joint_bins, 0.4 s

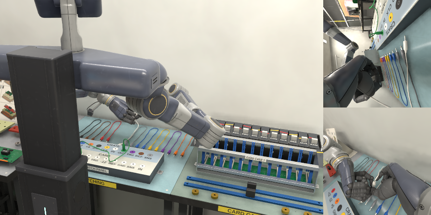R joints 35 56 -73 76 91 -58 20, 521 3 127, -42 64 -64, 89 43 -16, 13, tips 15 27 124, 15 66 125, 7 44 75, -10 40 66, -22 39 60. L joints 40 62 -89 75 122 -60 -144, 510 10 99, 49 -62 -61, 79 62 0, 0, tips 18 -38 107, 19 -51 108, 7 -45 63, -10 -43 56, -22 -42 51. Torso joints 559. Base. Camera -829 -551 787, 88 28 -39, 31 -95 1

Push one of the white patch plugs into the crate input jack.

128 128 128 130 127 128 130 34 128 128 128 128 128 128 128 128 128 128 128 128 128 128 128 128 128 128 128 128 128 128 0 128 128 128 128 128 128 128 128 128 128 128 128 128 128 128 128 128 128 128
